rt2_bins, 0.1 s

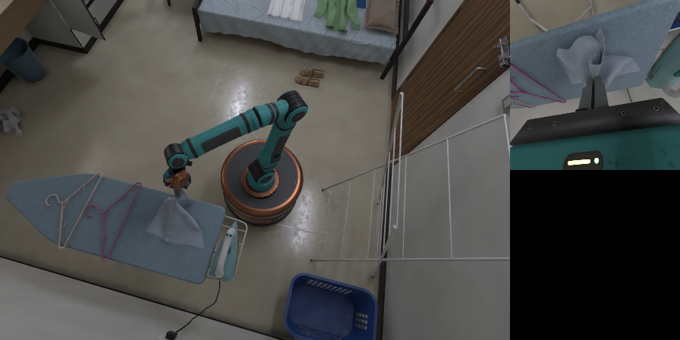R 444 -318 1024, 46 -1 -89, 2 100 0, 2. Camera 750 101 2223, -39 -8 -92, -25 97 2

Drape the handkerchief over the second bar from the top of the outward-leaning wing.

0 123 132 137 128 128 128 255
